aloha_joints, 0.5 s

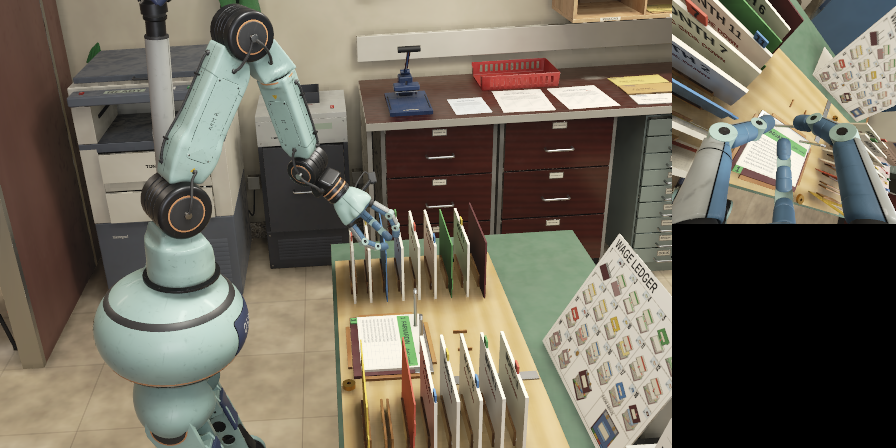R joints -30 20 140 58 -36 48, 443 118 217, 69 -15 -71, 5 -97 26, 25, tips 0 -21 147, 18 11 146, -18 10 147. Torso joints 321. Base. Camera 309 -1528 1058, 1 90 -44, 100 -4 -5
[-0.517, 0.352, 2.448, 1.007, -0.625, 0.834, 0.18, 0.000, -0.021, 0.147, 0.018, 0.011, 0.146, -0.018, 0.010, 0.147, 0.321, 0.000, 0.000, 0.000]

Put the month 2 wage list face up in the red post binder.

[-0.375, 0.285, 2.295, 0.889, -0.098, 0.753, 0.18, 0.000, -0.021, 0.147, 0.018, 0.010, 0.147, -0.018, 0.010, 0.146, 0.321, 0.000, 0.000, 0.000]
